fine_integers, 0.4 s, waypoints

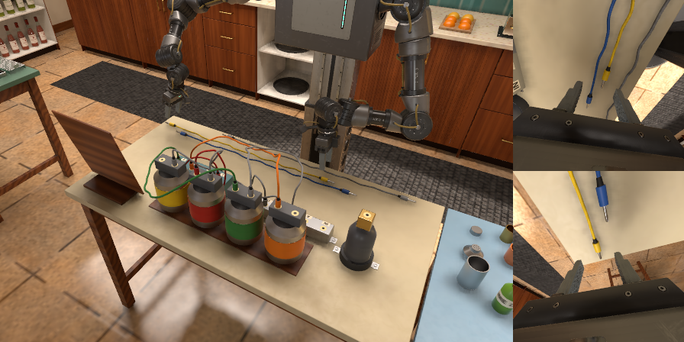R 276 -604 79, 1 -30 -95, 100 -4 2, 57. L 299 139 96, 9 12 -99, -100 -2 -9, 57. Base. Camera 1361 451 935, -67 -38 -63, -50 87 0
27638,-60387,7926,20982,20040,-2984,5713,29860,13871,9565,-21420,20922,245,5714,0,0,0

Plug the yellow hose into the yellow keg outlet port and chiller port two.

27348,-61097,5896,20319,20207,-3821,5713,28744,14110,5549,-21166,21201,2142,5714,4,-1,1
